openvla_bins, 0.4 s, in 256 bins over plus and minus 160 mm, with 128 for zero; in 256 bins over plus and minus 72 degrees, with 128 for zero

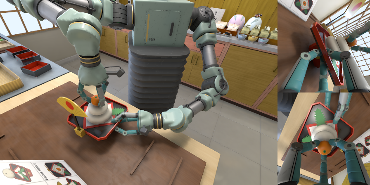R -153 26 512, -5 78 63, -44 55 -71, 33, tips 0 -20 145, 21 12 146, -25 14 145. L -92 121 540, -100 6 5, -8 -78 -62, 0, tips 0 11 145, 5 -5 145, -5 -5 146. Base. Camera 515, 5 -77 -63

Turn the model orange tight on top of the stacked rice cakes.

128 128 125 128 128 128 69 128 101 144 163 146 154 94 147 152 128 128 128 128 128 128 69 128 128 128 128 128 128 128 128 128 128 128 128
